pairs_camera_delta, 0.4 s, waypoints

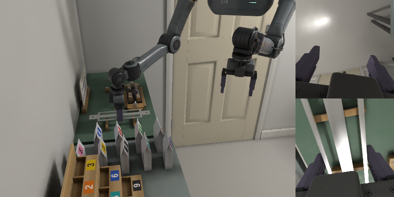R -140 80 1334, 2 87 49, -13 -48 87, 79. L 346 -31 1034, 2 87 48, -95 -13 27, 94. Base. Camera 773, -2 -87 -48

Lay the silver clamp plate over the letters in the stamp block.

R: position x=+7 y=-43 z=+24 rotation rx=+0.2 ry=+11.7 rz=+6.6 grip=-10 | L: position x=+0 y=+0 z=+0 | base forward=+0 left=+0 turn_left=+0.0
